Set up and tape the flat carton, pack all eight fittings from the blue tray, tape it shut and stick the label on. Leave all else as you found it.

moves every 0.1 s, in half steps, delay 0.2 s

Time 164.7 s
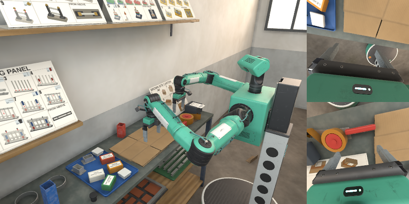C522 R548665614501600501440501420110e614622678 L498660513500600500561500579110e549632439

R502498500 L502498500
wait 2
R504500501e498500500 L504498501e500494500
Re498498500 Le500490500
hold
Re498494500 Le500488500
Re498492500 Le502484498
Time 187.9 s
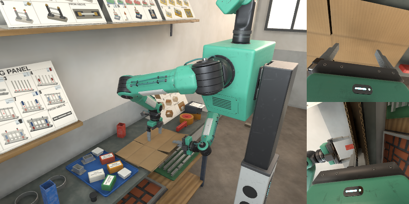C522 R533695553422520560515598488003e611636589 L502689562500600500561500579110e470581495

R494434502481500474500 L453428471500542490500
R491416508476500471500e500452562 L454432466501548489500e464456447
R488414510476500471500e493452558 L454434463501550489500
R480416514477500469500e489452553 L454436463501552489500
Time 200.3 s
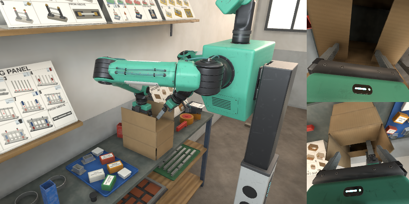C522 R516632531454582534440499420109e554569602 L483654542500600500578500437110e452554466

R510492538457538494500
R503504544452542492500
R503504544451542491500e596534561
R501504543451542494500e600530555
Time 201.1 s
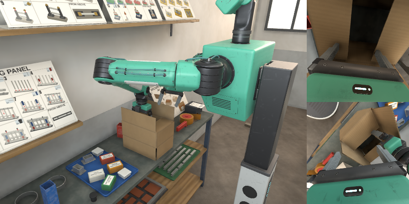C522 R521626544471596499410472468109e585578623 L483654542500600500578500437110e452554466

R497500541451542491500
R496498542450542492500
R496498542451542494500
R496498542452542492500e575516506
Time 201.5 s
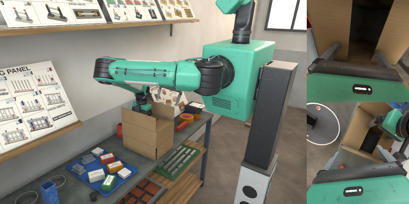C522 R521626553472592473404473506109e605584628 L483654542500600500578500437110e452554466

R494498543452540492500
R490502542457538494500
R488512536462534495500
R481534521475522498500
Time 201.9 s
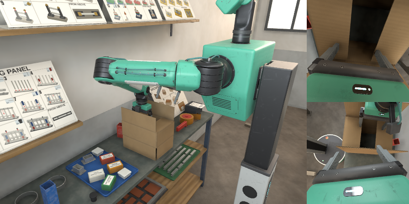C522 R519626562466580451410487543109e621588629 L483654542500600500578500437110e452554466

R472552507487510500500
R462550479
R459540456
R460538442502500499500
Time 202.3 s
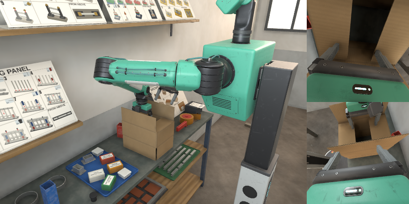C522 R515632568458570443419500559109e627594627 L484654542500600500578500437110e452554466

R464546444e447528479
R468558451e455532477
R475566461e466536474 L504500502500498500480
R488558476e481528480 L514480507500496500500
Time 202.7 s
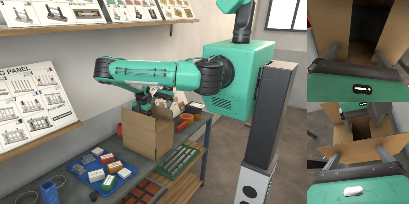C522 R506642557458570442419500559109e614602622 L483654541500600500578500437110e452554466

R498540491 L522458511500490500477
R503520497 L525438508500474500500
L521428501500454500492
L512428493500438500500e497462484
